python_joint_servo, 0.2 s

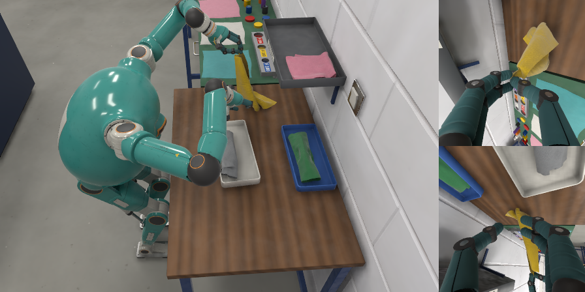R joints 120 71 -63 127 85 -64 -70, 486 -28 170, 44 49 -75, -88 41 -25, 28, tips 0 -23 145, 12 22 147, -12 22 147. L joints 120 83 -46 132 -102 102 -113, 496 221 257, 73 8 -68, -68 14 -72, 0, tips 0 6 144, 12 -7 146, -12 -4 145. Torso joints 368. Base. Camera 344 -1033 1045, 4 68 -74, 100 -6 -1
right.servo_j([2.088, 1.244, -1.095, 2.216, 1.481, -1.125, -1.220])
right.gripper.move(0.028)
right.move_thumb(0.000, -0.023, 0.145)
right.move_index(0.012, 0.022, 0.147)
right.move_middle(-0.012, 0.022, 0.147)
left.servo_j([2.086, 1.451, -0.807, 2.304, -1.776, 1.784, -1.979])
left.gripper.move(0.000)
left.move_thumb(0.000, 0.006, 0.144)
left.move_index(0.012, -0.007, 0.146)
left.move_middle(-0.012, -0.004, 0.145)
torso.move(0.368)
base.move(0.000, 0.000, 0.000)

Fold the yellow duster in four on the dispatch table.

right.servo_j([2.038, 1.299, -1.057, 2.242, 1.515, -1.038, -1.247])
right.gripper.move(0.026)
right.move_thumb(0.000, -0.022, 0.145)
right.move_index(0.012, 0.021, 0.147)
right.move_middle(-0.012, 0.021, 0.147)
left.servo_j([2.127, 1.451, -0.774, 2.315, -1.774, 1.791, -2.011])
left.move_thumb(0.000, 0.002, 0.142)
left.move_index(0.012, -0.003, 0.144)
left.move_middle(-0.012, -0.002, 0.144)
